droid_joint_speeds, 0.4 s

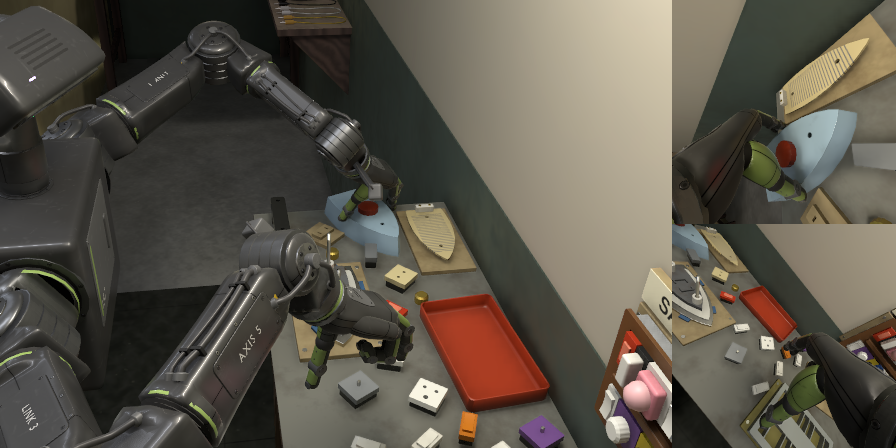R joints 123 69 -100 126 88 -71 41, 416 -225 156, 0 -1 -100, 94 34 0, 96, tips 15 -12 123, 23 106 124, 6 106 125, -10 40 66, -21 39 60. L joints 114 41 -123 99 65 -80 77, 544 296 43, -13 30 -95, -93 -38 1, 96, tips 14 9 124, 23 -100 126, 6 -104 126, -10 -43 55, -22 -42 51. Torso joints 269. Base. Camera 271 -856 782, 15 82 -55, 99 -16 3

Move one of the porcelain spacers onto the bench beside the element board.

[0.00, 0.00, 0.00, 0.00, 0.00, 0.00, 0.00, 0.00, 0.000, 0.000, 0.000, 0.000, 0.000, 0.000, 0.000, 0.000, 0.000, 0.000, 0.000, 0.000, 0.000, 0.000, 0.000, 0.10, 0.02, 0.07, -0.01, 0.09, -0.09, -0.12, 0.00, 0.003, 0.007, -0.002, -0.001, -0.004, -0.001, 0.000, -0.004, 0.000, 0.000, 0.005, 0.015, 0.000, 0.005, 0.013, 0.000, 0.000, 0.000, 0.000]
